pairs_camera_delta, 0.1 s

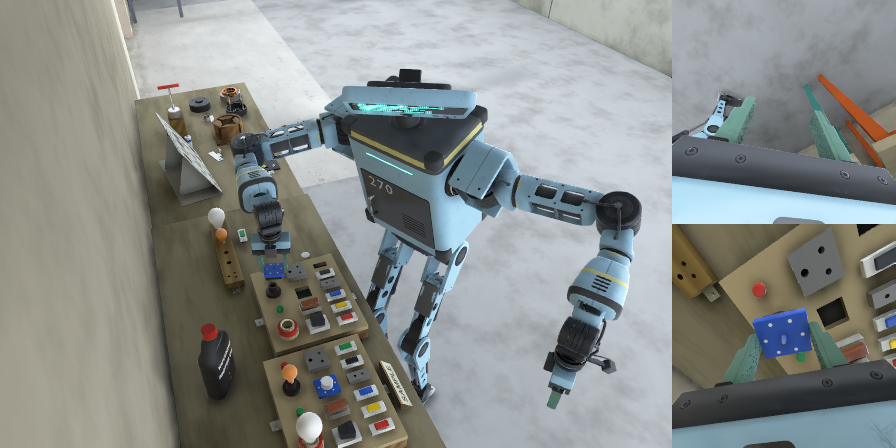R -188 132 1614, 1 78 63, 100 -5 4, 59. L 540 411 1304, 3 78 62, -51 55 -67, 68. Base. Camera 1258, -2 -78 -63

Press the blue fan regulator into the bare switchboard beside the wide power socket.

R: position x=+44 y=+15 z=+0 rotation rx=-0.2 ry=-6.4 rz=-5.7 grip=-10 | L: position x=+0 y=+0 z=+0 | base forward=+0 left=+0 turn_left=+0.0
